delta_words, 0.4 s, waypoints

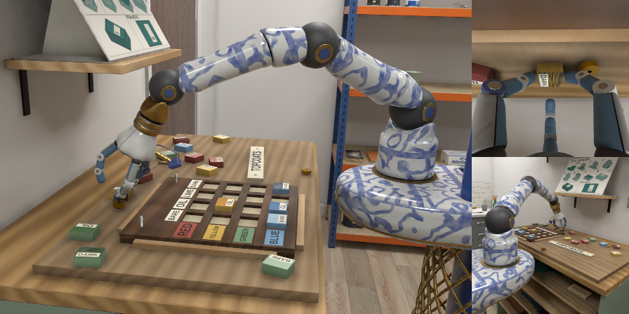R -252 372 1015, -46 89 7, -57 -23 -79, 54, tips 0 -35 146, 31 17 147, -30 17 147. Base. Camera 418, 1 28 96, 100 -3 0

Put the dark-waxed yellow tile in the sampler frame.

R right 0 close 9t500505500i495498500m504498500 B500500500
